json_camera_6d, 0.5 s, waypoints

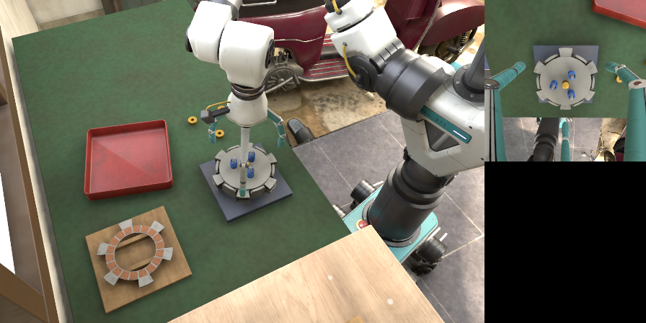R 7 -9 854, -1 59 81, 7 -80 59, 167, tips 0 -90 200, 78 45 200, -78 45 200. Camera 787, 2 -59 -81
{"arm": {"position": [0.007, -0.009, 0.854], "rotation": [-0.998, -0.061, 0.030, 0.067, -0.803, 0.592], "gripper": 0.167, "thumb": [0.000, -0.090, 0.200], "index": [0.078, 0.045, 0.200], "middle": [-0.078, 0.045, 0.200]}}

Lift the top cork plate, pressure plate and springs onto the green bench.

{"arm": {"position": [0.007, 0.015, 0.887], "rotation": [-0.998, -0.060, 0.030, 0.066, -0.803, 0.592], "gripper": 0.167, "thumb": [0.000, -0.090, 0.200], "index": [0.078, 0.045, 0.200], "middle": [-0.078, 0.045, 0.200]}}
